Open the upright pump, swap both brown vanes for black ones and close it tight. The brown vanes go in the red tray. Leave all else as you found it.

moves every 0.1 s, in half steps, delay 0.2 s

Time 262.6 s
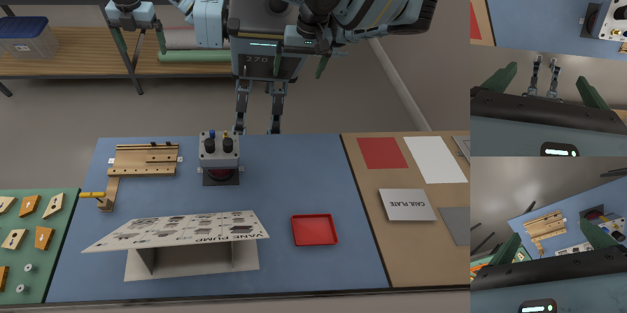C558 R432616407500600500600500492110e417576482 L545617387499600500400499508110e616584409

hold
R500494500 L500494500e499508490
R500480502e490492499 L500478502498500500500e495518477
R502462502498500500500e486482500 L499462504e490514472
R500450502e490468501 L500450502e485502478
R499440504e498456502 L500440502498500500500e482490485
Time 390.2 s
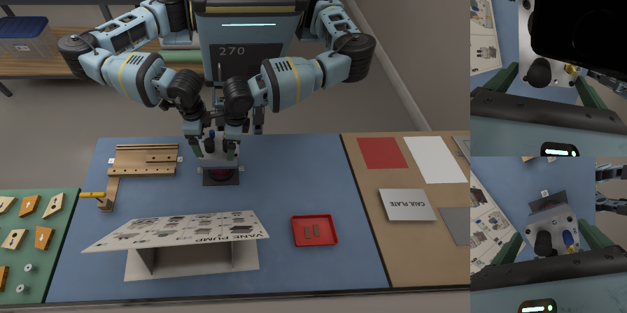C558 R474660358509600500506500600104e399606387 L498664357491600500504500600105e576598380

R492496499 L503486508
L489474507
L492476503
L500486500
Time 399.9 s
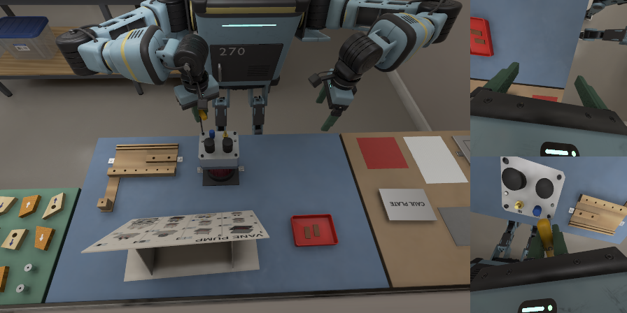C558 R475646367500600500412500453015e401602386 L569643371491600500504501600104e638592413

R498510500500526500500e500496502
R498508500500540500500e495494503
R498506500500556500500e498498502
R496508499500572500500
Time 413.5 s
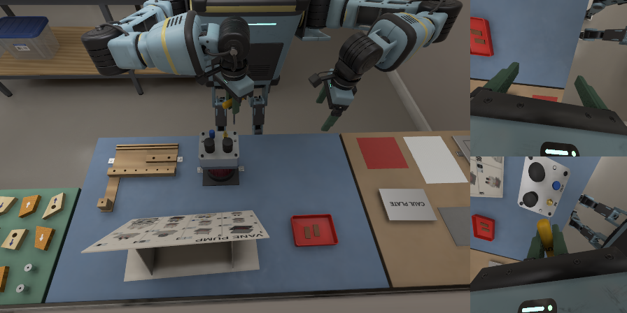C558 R498633367500600499434501575015e423593377 L569642371491600499504501600104e638591413

R444498450500414500500e462516511
R442500450500410502500e464514511
R442500452500410502500e466514512
R446504452500412502500e468504514
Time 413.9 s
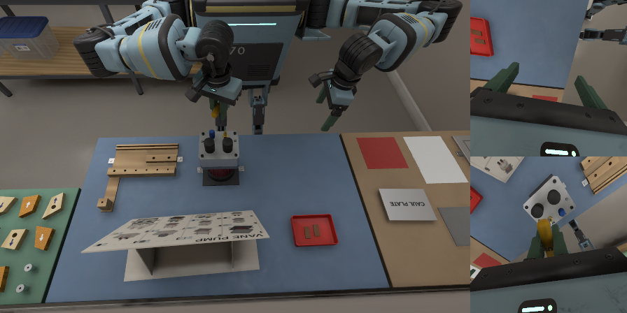C558 R487632357500600500403500524015e416597379 L569642371491600499504501600104e638591413

R451506457500418500500e472492514
R462520467500430500500e476502511
R476540481500446500500
R491548491498464500500
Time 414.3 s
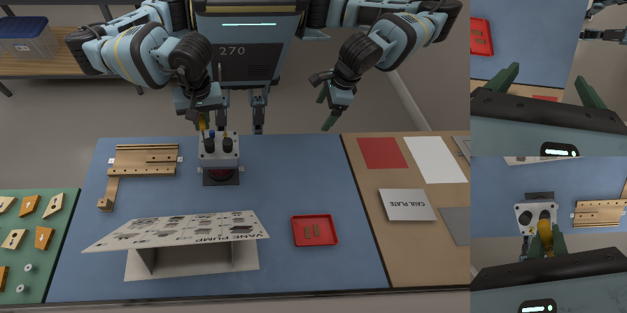C558 R477633348500600500404500471015e411597381 L569643371491600500504501600104e638591413

R498544498500476500500
R500530500500486502500
R500516500
R502506500500498500500
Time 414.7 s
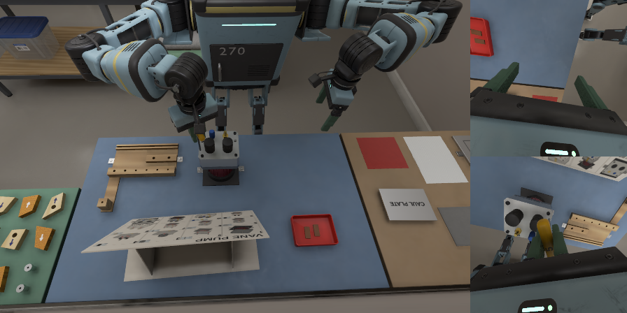C558 R475643346500600500414500448015e408602382 L569642371491600500504501600104e638592413

hold
hold
hold
R503508494500506500500
R505514491500512500500
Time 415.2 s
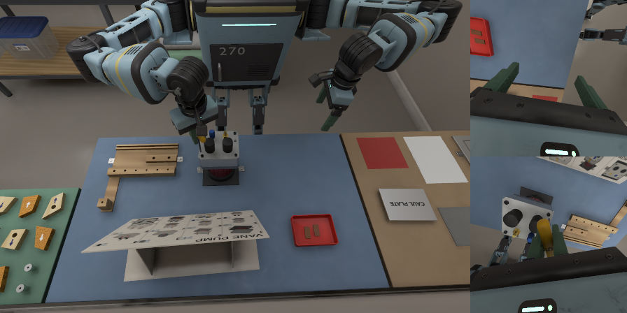C558 R475644346500600500415500447015e408603382 L569642371491600500504501600104e638591413

R503516492500514500500
R501512496500514500500
R500510500500520500500
R500508500500528500500
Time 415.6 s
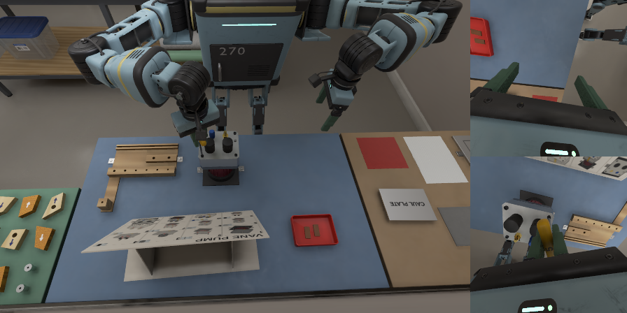C558 R476646345500600500412500453015e409604381 L569643371491600500504501600104e638592413

R498506500498542500500
R496506499500556498500e495496503
R496508499500572498500
R496508499500584500500
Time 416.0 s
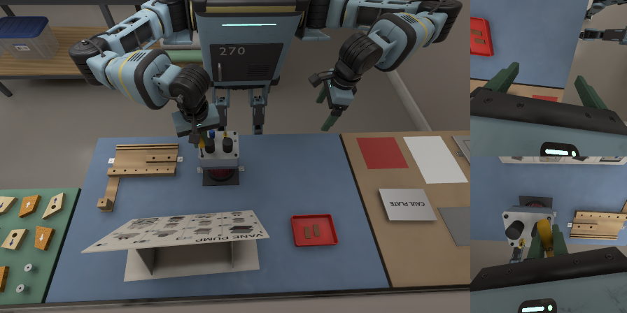C558 R476648345500600500404500473015e409605381 L569642371491600499504501600104e638591413

R496506499500588500500
R496502501500590500500e496494501
R496502501500592500500
R496502501500586500500
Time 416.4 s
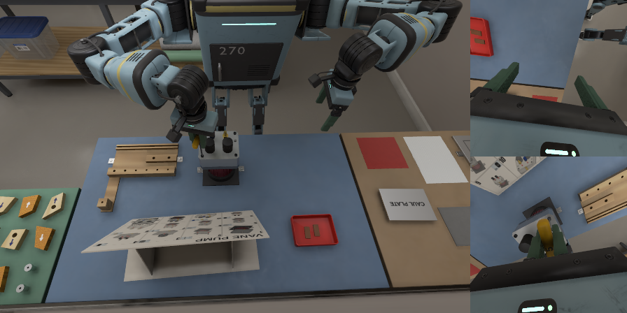C558 R475648345500600500404500530015e408605382 L569643371491600500504501600104e638591413

R498502502500566500500
R498502502500548500500
R498502502500536500500
R500500500500488500500
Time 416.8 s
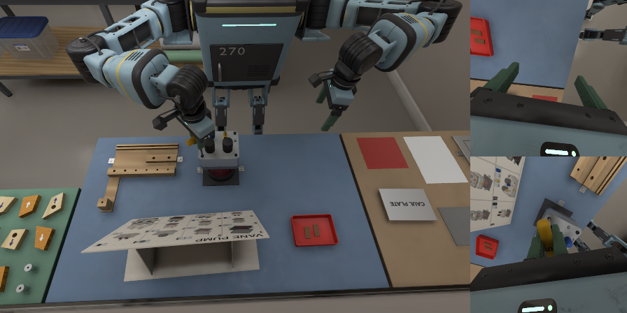C558 R475648345500600500436500577015e407604382 L569642371491600500504501600104e638592413

hold
hold
hold
hold
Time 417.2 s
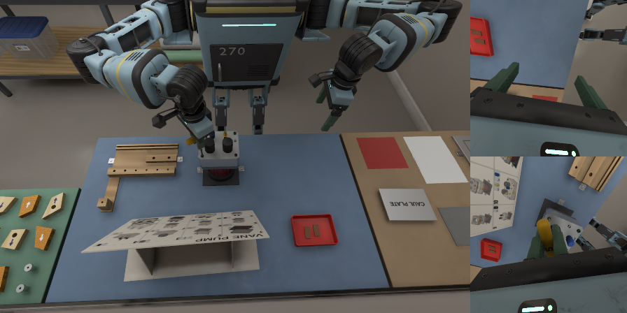C558 R475648345500600500437500578015e407604382 L569643371491600500504501600104e638592413

R500498500
R500494500
R500486500
R500478500
R500468500500496500500
R502460500500494500500
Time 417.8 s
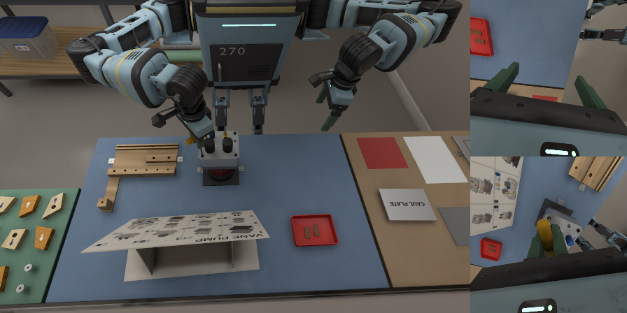C558 R475647345500600500437500578015e407604382 L569642371491600500504501600104e638592413

R504450501500488500500
R510444501500480500500e514468498
R524456501500464500500e523470493
R538474503500448500500e529468492
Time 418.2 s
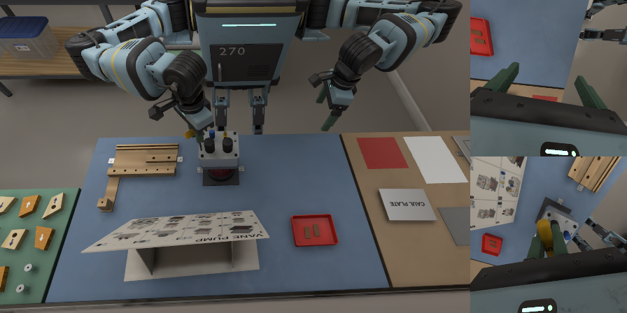C558 R475639345500600500434500575015e409600382 L569642371491600500504501600104e638592413

R554494503502428502500e542476486
R568494503500414500500e553486481
R574502504500406500500e560502478
R574500506500404500500e561504480
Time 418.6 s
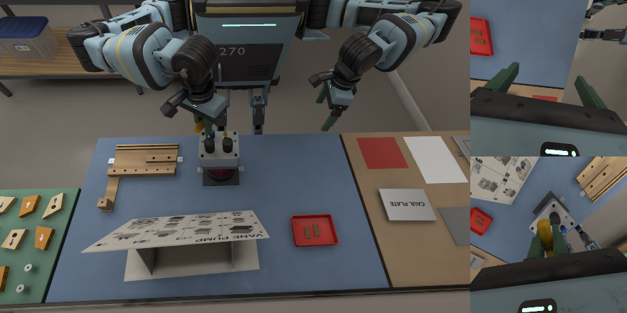C558 R484632346500600500407500537015e418593379 L569642371491600499504501600104e638592413

R564506505500414500500e555506483
R552516505500428500500e540512487
R532532502500446500500
R516546500500462500500
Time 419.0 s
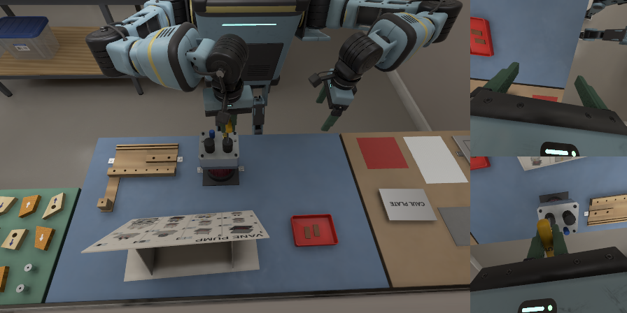C558 R499633347500600500404500473015e430595375 L569643371491600500504501600104e638592413

R506548501500476500500
R500538500500484500500
R498520500500492500500
R500508500
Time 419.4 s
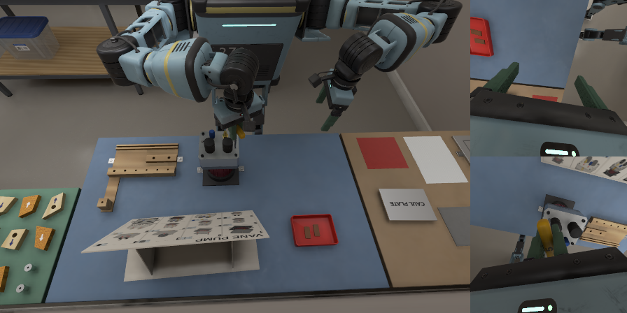C558 R502641347500600500413500450015e431599374 L569643371491600500504501600104e638592413

R500502500
hold
hold
R505510497500504500500
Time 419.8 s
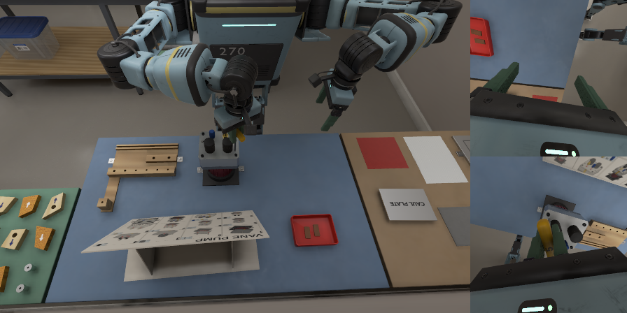C558 R502644348500600500415500447015e431601374 L569642371491600499504501600104e638592413

R507520493500510498500
R505520493500514498500
R501512496500516500500
R498508500498520500500
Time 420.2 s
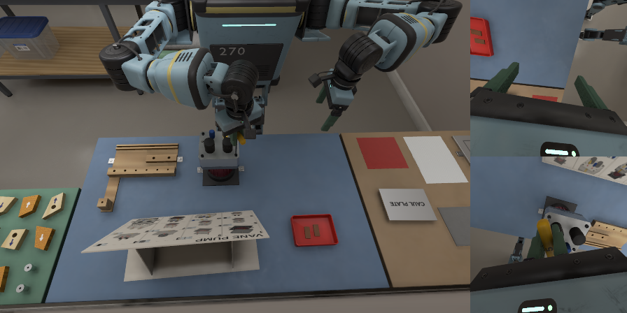C558 R503647346501600500412501452015e431603373 L569643371491600500504501600104e638592413

R500508500498528500500
R498508500500542500500e498496502
R498508500502558500500e498494502
R500500500500496500500e500502500
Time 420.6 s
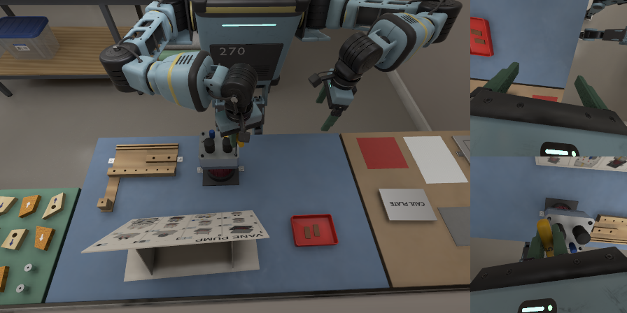C558 R503648346500600499406500467015e431603373 L569642371491600499504501600104e638592413

hold
hold
hold
hold
